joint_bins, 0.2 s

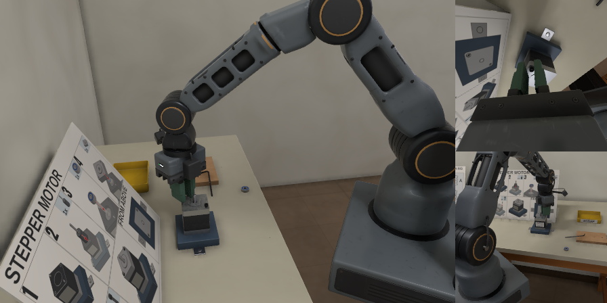R joints -19 33 97 1 50 40, 514 158 100, 0 1 -100, -37 -93 0, 14. Torso joints 519. Base. Camera 138 733 560, 37 -80 -47, -91 -42 -1

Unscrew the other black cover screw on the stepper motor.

128 128 129 128 127 220 39 128 128 128 128
